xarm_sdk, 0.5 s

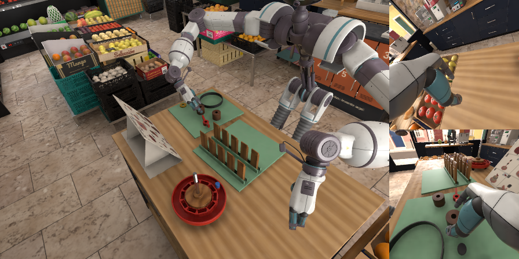R 533 -284 921, -46 26 -85, 50 87 0, 43, tips 21 14 153, 21 101 155, 9 54 93. L 720 535 1045, 0 0 -100, -83 -56 0, 35, tips 22 -20 153, 22 -96 155, 9 -55 92. Base. Camera 1136 698 1806, -36 -64 -68, -82 56 -10
right.set_servo_cartesian([533.2, -284.2, 921.2, -179.8, -32.0, 150.2])
right.set_gripper_position(306)
right.move_thumb(21.3, 14.4, 153.1)
right.move_index(21.1, 101.1, 154.8)
right.move_middle(9.0, 54.3, 92.6)
left.set_servo_cartesian([720.5, 534.8, 1044.6, -179.9, 0.0, -56.1])
left.set_gripper_position(250)
left.move_thumb(21.7, -19.9, 153.2)
left.move_index(21.5, -96.1, 154.5)
left.move_middle(8.8, -54.7, 92.4)
base.move(0.0, 0.0, 0.0)

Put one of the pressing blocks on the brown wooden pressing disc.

right.set_servo_cartesian([533.3, -284.2, 909.2, -179.8, -31.9, 150.2])
right.set_gripper_position(305)
right.move_thumb(21.3, 14.3, 153.1)
right.move_index(21.1, 100.7, 154.8)
right.move_middle(9.0, 54.5, 92.5)
left.set_servo_cartesian([720.0, 534.5, 1044.8, -179.9, 0.0, -56.1])
left.set_gripper_position(252)
left.move_thumb(21.7, -20.0, 153.2)
left.move_index(21.7, -95.4, 154.5)
left.move_middle(8.8, -54.9, 91.7)
base.move(0.1, 0.0, 0.0)
